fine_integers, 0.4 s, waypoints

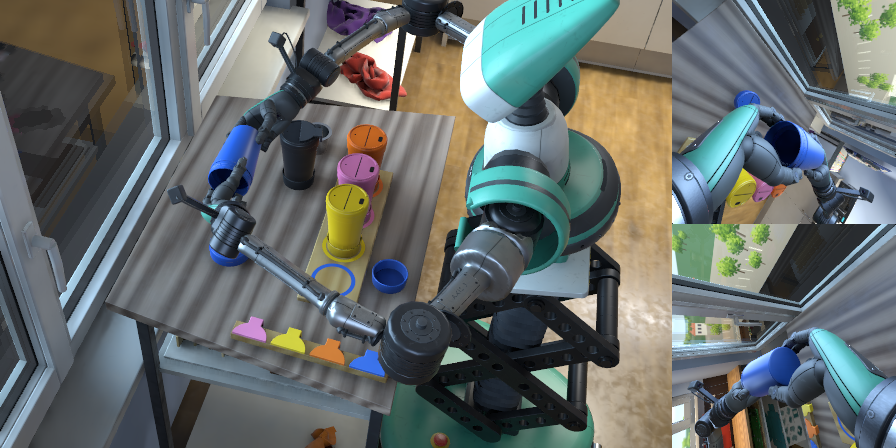R 560 97 255, 0 100 0, 77 0 -64, 53, tips 14 14 124, 24 83 125, 6 82 125, -10 43 56, -22 42 51. L 561 187 254, 2 -100 3, -50 1 86, 70, tips 15 -5 124, 24 -90 125, 6 -90 125, -10 -40 66, -21 -39 59. Base. Camera 173 1259 1333, 12 -68 -72, -97 -23 5
55970,9667,25469,-14614,-6827,-6787,5343,1443,1403,12437,2366,8337,12542,596,8155,12488,-997,4296,5595,-2189,4181,5091,56106,18739,25408,15080,-3916,4338,7026,1525,-463,12401,2356,-8987,12548,588,-8991,12522,-990,-3997,6606,-2141,-3925,5942,0,0,0

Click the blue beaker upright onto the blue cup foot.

55886,9593,25491,-14587,-6833,-6798,5771,1435,1107,12433,2372,8535,12533,583,8392,12496,-988,4247,5612,-2142,4162,5074,56063,18753,25413,15081,-3918,4333,5188,2126,-6700,10191,2156,-5966,12245,586,-6125,11849,-990,-3997,6306,-2045,-3925,5632,0,1,0
